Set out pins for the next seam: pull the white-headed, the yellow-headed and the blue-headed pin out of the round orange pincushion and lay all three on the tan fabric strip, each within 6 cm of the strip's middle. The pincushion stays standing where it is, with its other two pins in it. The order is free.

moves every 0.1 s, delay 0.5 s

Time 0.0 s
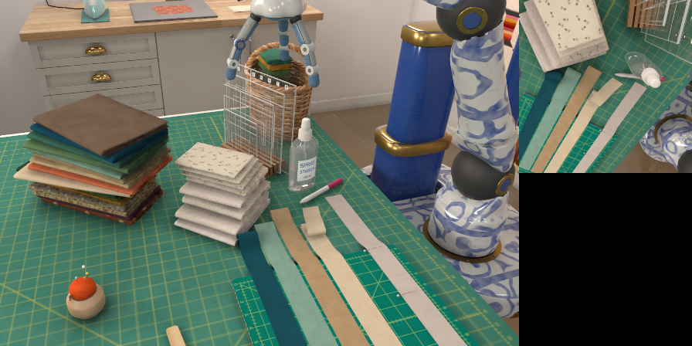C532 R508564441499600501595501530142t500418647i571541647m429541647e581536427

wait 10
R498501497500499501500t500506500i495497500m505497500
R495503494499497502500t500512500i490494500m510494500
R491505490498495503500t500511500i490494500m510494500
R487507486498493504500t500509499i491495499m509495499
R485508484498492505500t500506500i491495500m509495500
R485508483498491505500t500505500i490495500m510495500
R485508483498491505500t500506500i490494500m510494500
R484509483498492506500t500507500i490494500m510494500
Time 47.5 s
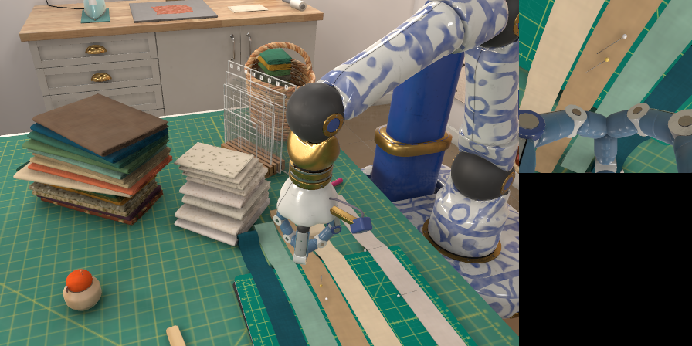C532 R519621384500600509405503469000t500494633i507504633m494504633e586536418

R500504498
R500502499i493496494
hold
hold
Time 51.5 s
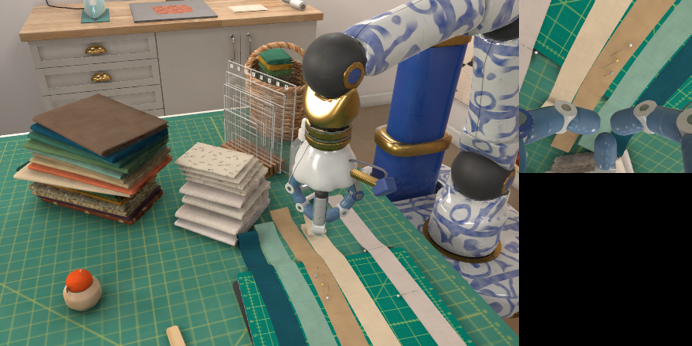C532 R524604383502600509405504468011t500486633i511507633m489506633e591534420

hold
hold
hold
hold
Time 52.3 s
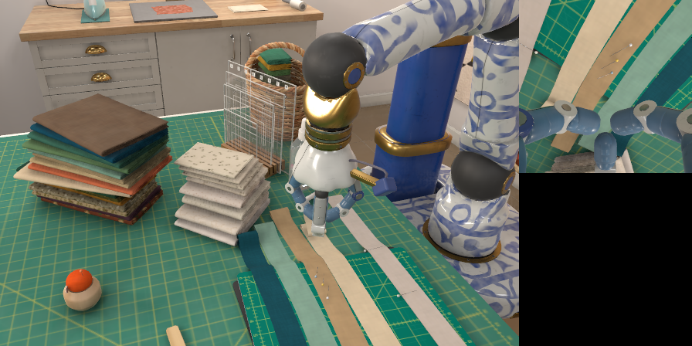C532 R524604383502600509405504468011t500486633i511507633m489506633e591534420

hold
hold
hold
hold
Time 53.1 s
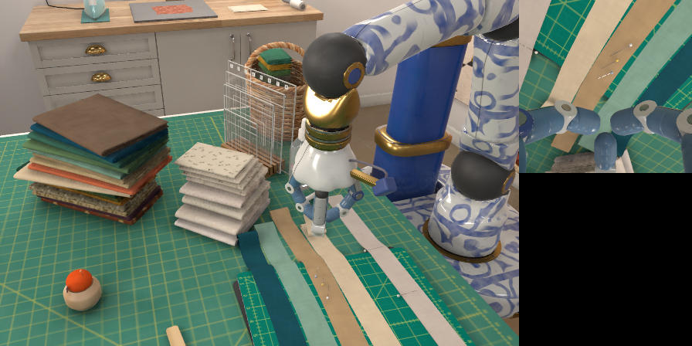C532 R524604383502600509405504468011t500486633i511507633m489506633e591534420

hold
hold
hold
hold
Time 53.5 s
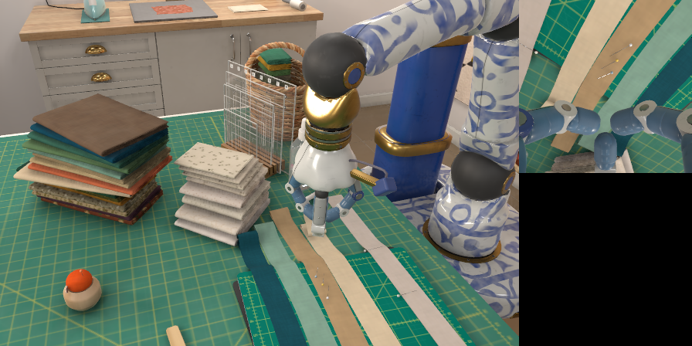C532 R524604383502600509405504468011t500486633i511507633m489506633e591534420

hold
hold
hold
hold
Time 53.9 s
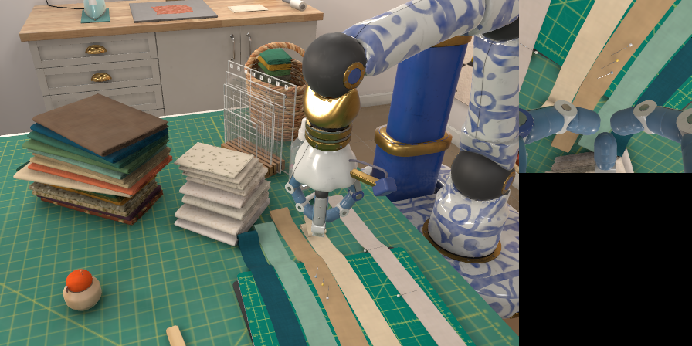C532 R524604383502600509405504468011t500486633i511507633m489506633e591534420

done
